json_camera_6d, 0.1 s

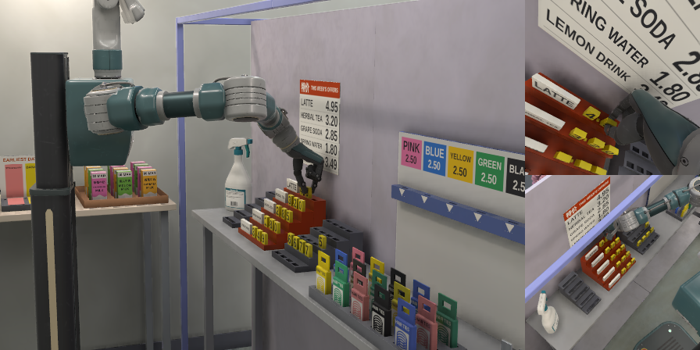R 128 38 2103, 3 99 16, 95 -8 29, 0, tips 15 37 124, 16 57 126, 6 45 63, -10 43 56, -22 42 51. Base. Camera 519, 0 -99 -16
{"arm": {"position": [0.128, 0.038, 2.103], "rotation": [-0.303, -0.147, 0.942, 0.953, -0.077, 0.294], "gripper": 0.000, "thumb": [0.015, 0.037, 0.124], "index": [0.016, 0.057, 0.126], "middle": [0.006, 0.045, 0.063], "ring": [-0.010, 0.043, 0.056], "little": [-0.022, 0.042, 0.051]}, "base": [0.000, 0.000, 0.000]}

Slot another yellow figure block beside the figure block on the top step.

{"arm": {"position": [0.128, 0.038, 2.103], "rotation": [-0.303, -0.147, 0.942, 0.953, -0.077, 0.294], "gripper": 0.000, "thumb": [0.015, 0.035, 0.124], "index": [0.016, 0.058, 0.126], "middle": [0.006, 0.045, 0.063], "ring": [-0.010, 0.044, 0.056], "little": [-0.021, 0.042, 0.051]}, "base": [0.000, 0.000, 0.000]}
